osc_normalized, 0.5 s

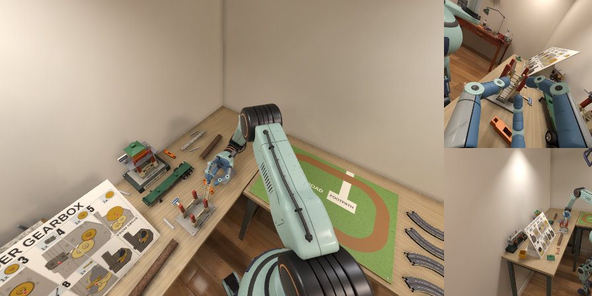R 389 44 112, -53 85 -3, 85 53 -1, 32, tips 0 -24 146, 20 12 146, -21 12 146. Base. Camera 42 174 719, 59 -31 -74, -46 -89 0

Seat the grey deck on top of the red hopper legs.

[0.040, -0.084, 0.047, 0.000, 0.000, 0.000, 0.55, 0.000, 0.000, 0.000, 0.000, 0.000, 0.000, 0.000, 0.000, 0.000, 0.000, 0.000, 0.000]
